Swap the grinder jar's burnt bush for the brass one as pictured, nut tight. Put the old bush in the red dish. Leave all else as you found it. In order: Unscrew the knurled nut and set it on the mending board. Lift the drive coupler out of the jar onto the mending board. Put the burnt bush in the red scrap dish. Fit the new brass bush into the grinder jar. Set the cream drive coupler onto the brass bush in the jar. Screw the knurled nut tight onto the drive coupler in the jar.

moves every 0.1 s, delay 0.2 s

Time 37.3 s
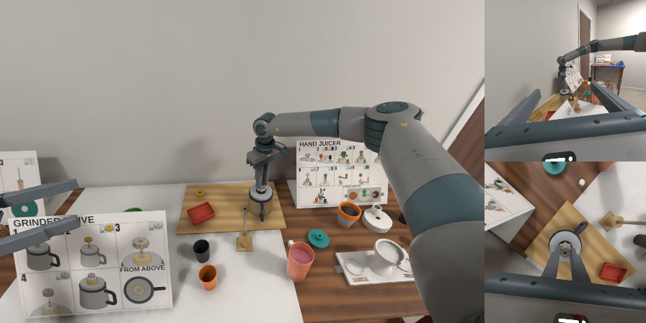C536 R520646406500600500422500437024e585555356 L415582325582509557558493419128e386641240

R500499499500500500511
R500499499500504500500
R500498499500523500500
R500498499500546500500
R500498499500563500500
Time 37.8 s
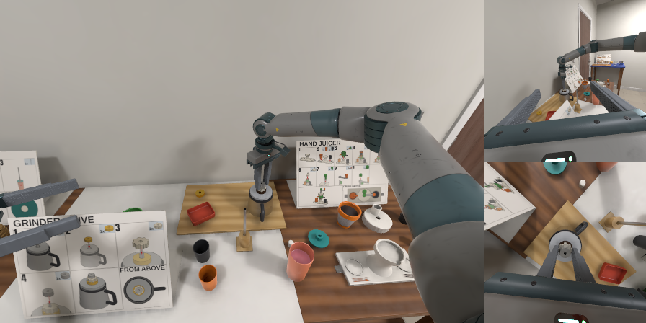C536 R520647406500600500422500437035e585555356 L415582325582509557558493419128e386641240

R500498499500570500500e495496501
R500499499500572500500
R500499499500573500500
R500499498500574500500
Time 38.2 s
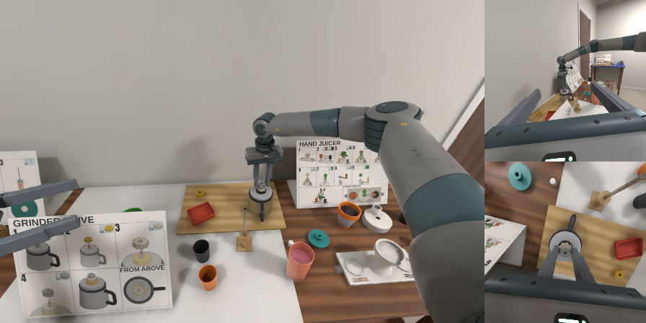C536 R520646406500600500400500491035e585554356 L415582325582509557558493419128e386641240

R501498499500574500500
R501499499500574500500
R501499499500573500500e495495501
R500499499500573500500
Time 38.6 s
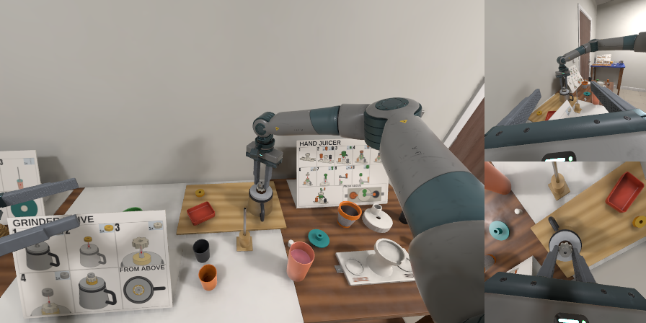C536 R520646406500600500426500567035e584552356 L415581325582509557558493419128e386641240

R500498499501573500500
R500499498500574500500
R500499498500574500500
R500499498500574500500
